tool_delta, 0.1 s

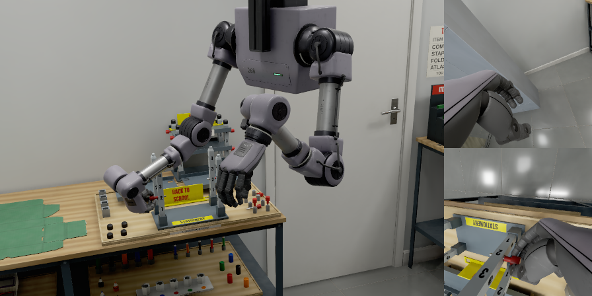R -292 759 1766, 33 21 92, 7 97 -25, 12, tips 14 33 125, 22 61 125, 5 59 125, -12 43 56, -28 40 51. L 14 488 1129, 0 100 0, 78 0 63, 38, tips 15 -21 124, 23 -73 125, 5 -73 125, -13 -74 122, -34 -74 109. Base. Camera 1738, -1 31 95, 100 4 0

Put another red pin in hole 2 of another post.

R501500501500500500501t500499500i500501500m500501500r500500500l500500500 L500500500500500500501t500501500i500500500m500500500r500500500l500500500 B500500500
